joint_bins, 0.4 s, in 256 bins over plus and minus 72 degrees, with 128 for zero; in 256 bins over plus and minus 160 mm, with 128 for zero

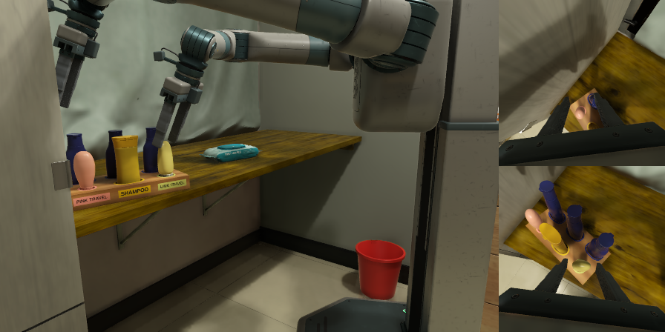R joints 95 3 -95 98 -109 90 101, 614 100 884, 41 -4 -91, -9 -100 0, 70. L joints 105 29 -98 74 -97 84 -115, 804 245 989, 34 14 -93, 35 -94 -1, 60. Torso joints 598. Base. Camera 205 998 1025, 20 -96 -22, -98 -20 -1

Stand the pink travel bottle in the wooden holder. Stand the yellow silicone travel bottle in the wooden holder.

138 128 137 126 139 135 123 139 128 128 128 128 128 128 128 119 128 128 128 128
